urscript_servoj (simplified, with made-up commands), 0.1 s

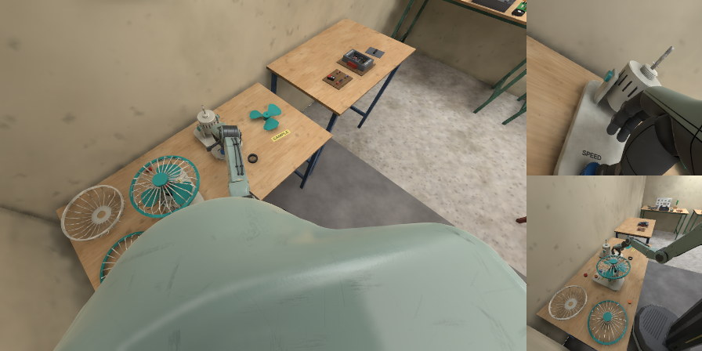R joints 12 24 67 15 -51 -22, 754 -77 69, 10 1 -99, 99 9 10, 45, tips 20 24 149, 30 88 150, 8 89 150, -13 48 80. Torso joints 694. Base. Camera 85 -25 915, 42 -19 -89, -40 -92 0
servoj([0.2031, 0.4263, 1.1649, 0.2561, -0.8822, -0.3783])
rq_move(155)
set_thumb([0.020, 0.024, 0.149])
set_index([0.030, 0.088, 0.150])
set_middle([0.008, 0.089, 0.150])
set_ring([-0.013, 0.048, 0.080])
set_torso([0.694])
set_base([0.000, 0.000, 0.0000])

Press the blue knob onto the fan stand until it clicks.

servoj([0.2065, 0.3975, 1.2323, 0.2583, -0.9024, -0.3778])
rq_move(154)
set_thumb([0.019, 0.024, 0.148])
set_ring([-0.013, 0.049, 0.079])
set_base([0.000, 0.000, -0.0006])
